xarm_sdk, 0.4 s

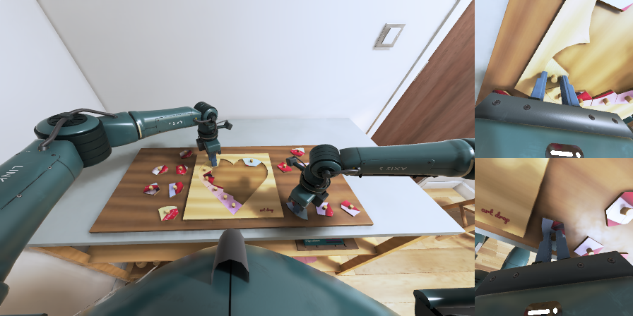R 355 -206 32, 1 0 -100, 62 -78 0, 11. L 567 84 39, 0 0 -100, -92 -38 0, 27. Base. Camera 111 -2 495, 71 -2 -70, -3 -100 0
right.set_servo_cartesian([355.1, -205.7, 32.4, 179.8, -0.3, 38.4])
right.set_gripper_position(81)
left.set_servo_cartesian([566.5, 83.9, 38.6, -179.9, -0.1, -67.4])
left.set_gripper_position(207)
base.move(0.0, 0.0, 0.0)

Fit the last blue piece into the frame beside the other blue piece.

right.set_servo_cartesian([363.3, -200.9, 69.3, 179.8, -0.4, 46.9])
right.set_gripper_position(0)
left.set_servo_cartesian([555.8, 90.1, 79.8, -179.9, -0.1, -70.5])
